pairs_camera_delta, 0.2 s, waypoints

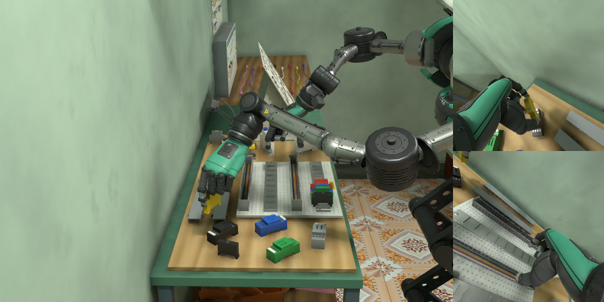R 159 -5 1470, 4 90 43, -99 -1 13, 44, tips 15 6 125, 15 87 126, 7 44 74, -10 41 65, -22 40 58. L -33 101 1198, -15 87 47, 54 -33 78, 31, tips 15 -15 124, 14 -78 125, 6 -45 62, -10 -42 56, -22 -42 51. Base. Camera 664, -5 -93 -38

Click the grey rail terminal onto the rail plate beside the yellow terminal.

R: position x=-39 y=-22 z=+59 rotation rx=+2.1 ry=+0.8 rz=+0.1 grip=+1 thumb thumb_x=+0 thumb_y=+0 thumb_z=+0 index index_x=+0 index_y=+0 index_z=+0 middle middle_x=+0 middle_y=+0 middle_z=+0 ring ring_x=+0 ring_y=+0 ring_z=+1 little little_x=+1 little_y=+0 little_z=+2 | L: position x=+57 y=-17 z=+34 rotation rx=+0.5 ry=+12.5 rz=+4.4 grip=-15 thumb thumb_x=+1 thumb_y=-23 thumb_z=-5 index index_x=+3 index_y=+22 index_z=-5 middle middle_x=+0 middle_y=+1 middle_z=+1 ring ring_x=+0 ring_y=+0 ring_z=+0 little little_x=+0 little_y=+0 little_z=+0 | base forward=+0 left=+0 turn_left=+0.0
